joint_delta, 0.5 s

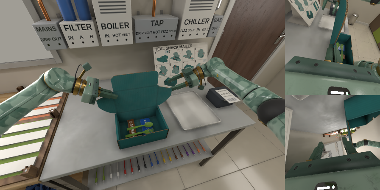R joints 68 49 -49 61 152 -91 126, 610 -289 951, 19 86 -47, -98 21 -1, 62. L joints 76 32 -65 86 -86 68 -70, 556 11 983, -1 -86 -51, -100 0 1, 2. Torso joints 273. Base. Head -14 42. Camera 174 -21 1315, 72 -18 -67, -24 -97 0

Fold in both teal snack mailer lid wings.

R436549499708464592530500 L500500501498502501497498 B500500500
